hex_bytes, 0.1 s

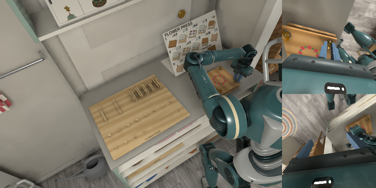R 643 659 696, 0 100 0, -99 0 -15, 110. L 468 906 759, -1 100 0, 49 0 -87, 13. Base. Camera 980, -10 79 61, 99 12 0

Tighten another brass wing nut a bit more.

800800800800800800000800800800800800800DBA800800800
